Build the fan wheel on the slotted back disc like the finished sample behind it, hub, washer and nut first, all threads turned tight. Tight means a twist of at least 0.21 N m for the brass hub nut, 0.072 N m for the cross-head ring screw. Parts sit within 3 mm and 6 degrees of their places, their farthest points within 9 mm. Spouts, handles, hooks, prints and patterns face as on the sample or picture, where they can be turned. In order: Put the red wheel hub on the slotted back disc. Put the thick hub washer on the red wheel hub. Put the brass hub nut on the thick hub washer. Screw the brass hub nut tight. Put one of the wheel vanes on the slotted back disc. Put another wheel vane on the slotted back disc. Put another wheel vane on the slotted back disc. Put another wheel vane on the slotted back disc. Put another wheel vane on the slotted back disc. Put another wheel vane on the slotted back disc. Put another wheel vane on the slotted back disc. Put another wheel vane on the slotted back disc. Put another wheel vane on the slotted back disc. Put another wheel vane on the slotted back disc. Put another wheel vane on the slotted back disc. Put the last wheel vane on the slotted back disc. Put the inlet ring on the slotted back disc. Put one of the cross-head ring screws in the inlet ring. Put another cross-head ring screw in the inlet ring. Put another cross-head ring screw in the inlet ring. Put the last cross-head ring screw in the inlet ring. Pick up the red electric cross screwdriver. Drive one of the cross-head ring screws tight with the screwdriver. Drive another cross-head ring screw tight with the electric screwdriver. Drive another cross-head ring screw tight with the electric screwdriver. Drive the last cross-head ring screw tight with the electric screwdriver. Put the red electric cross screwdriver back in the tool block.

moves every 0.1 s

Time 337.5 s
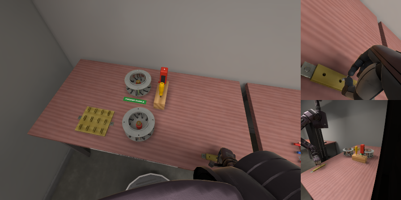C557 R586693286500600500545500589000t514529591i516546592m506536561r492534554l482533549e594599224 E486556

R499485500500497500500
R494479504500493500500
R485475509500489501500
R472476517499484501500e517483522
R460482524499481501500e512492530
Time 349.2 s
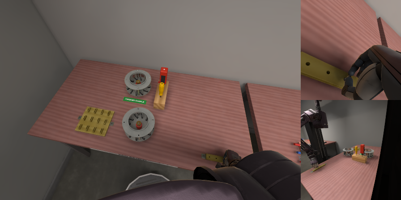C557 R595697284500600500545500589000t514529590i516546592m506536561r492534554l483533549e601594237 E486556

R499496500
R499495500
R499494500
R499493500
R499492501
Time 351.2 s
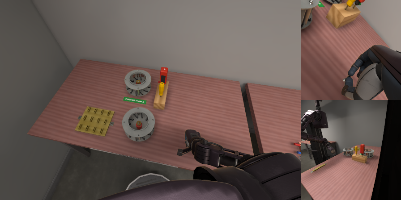C557 R540675303498600500503501600000t514529590i516546592m506536560r492534554l483533549e597601251 E486556

R441489520500488501500e473527520
R442490520500488501500
R441490520500487501500
R441490520500487501500
R441490520500488501500
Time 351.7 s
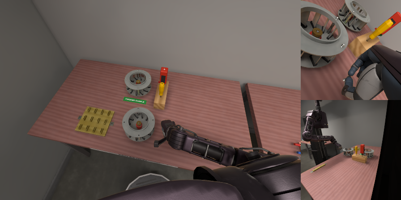C557 R513670312497600499482501598000t514529590i516546592m506536560r492534554l483533549e581614261 E486556

R441490520500488501500
R441489520500488501500e460512531
R441489520500488501500e459508532
R442489520500488501500e457505531
R442490519500488501500e456502529
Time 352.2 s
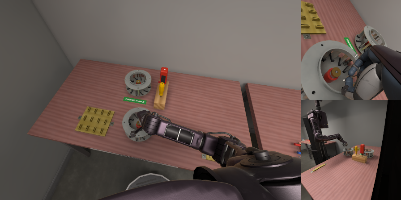C557 R485665322496600498463500593000t514529590i516546592m506536560r492534554l483533549e561620275 E486556

R442492519500487501500
R444496518500488501500
R456508514500492501500
R469519510500495501500
R485525504
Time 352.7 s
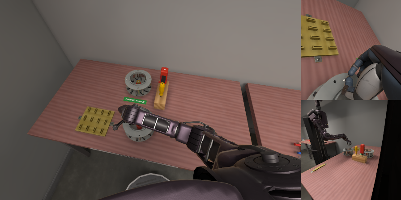C557 R464669329495600497450501586000t514529590i516546592m506536560r492534554l483533549e542619285 E486556

R494522501
R499515499
hold
hold
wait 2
R497500498500500495500
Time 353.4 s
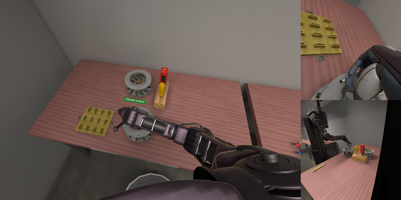C557 R463673330495600497450500586000t514529590i516546592m506536560r492534554l483533549e539620284 E486556

R496501497501500491500
R495502497501500492500
hold
R499502499
hold
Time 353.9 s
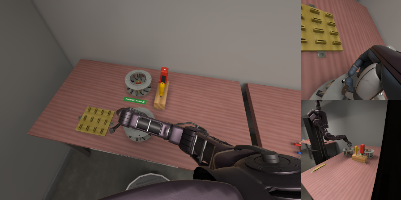C557 R463674329504600498450504586000t514529590i516546592m506536560r492534554l483533549e535620284 E486556

R500501499
R499501499
R499502499
hold
R500502499
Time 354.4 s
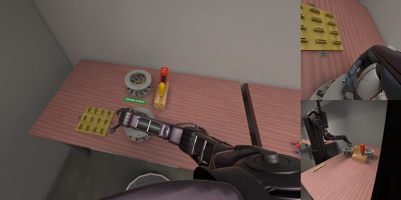C557 R463675329503600498450504586000t514529590i516546592m506536560r492534554l483533549e535620284 E486556

R500502500
hold
R499501500
hold
R499501499
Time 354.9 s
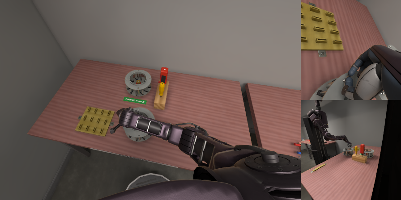C557 R463676329503600498450504586000t514529590i516546592m506536560r492534554l483533549e535620284 E486556

R499502499
hold
R499502500
R499502500
R500502500
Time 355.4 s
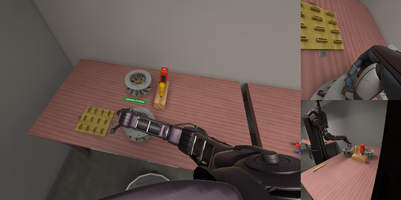C557 R462677329503600498450504586000t514529590i515546592m506536560r492534554l483533549e534620284 E486556

R500502499
hold
hold
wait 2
Rt500501500i500499500
Rt500499500i500501500
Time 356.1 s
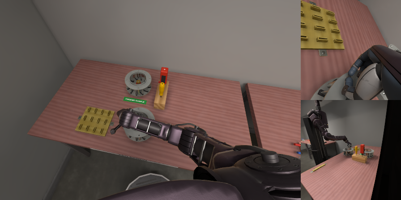C557 R463677329503600498450504586000t514529591i515546592m506536560r492534554l483533549e534620284 E486556

Rt500496500i500504500
Rt500495500
Rt500498500i499505500m500500501r500500501l500500501
hold
Rm500500502r500500501
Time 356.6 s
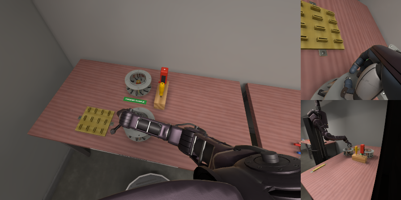C557 R463677329503600498450504586005t514526591i515552592m506536561r492534555l482533549e534620284 E486556

R499499500l500500501
R499494499r500500501
R499488499
R500485499
R500485500
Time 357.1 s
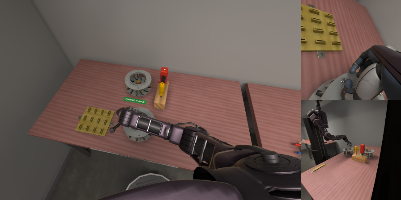C557 R463673329503600498450504586005t514526590i515552592m506536562r492534556l482533550e535620284 E486556

R499490499
hold
hold
hold
B500497503
B500488512
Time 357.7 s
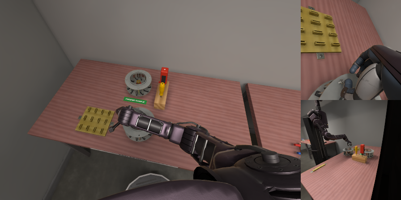C557 R463671329504600498450504586005t514526590i515552592m506536562r492534556l482533550e536619285 E486556

B500475525
B500463537
B500453546
B501446553
B502441558
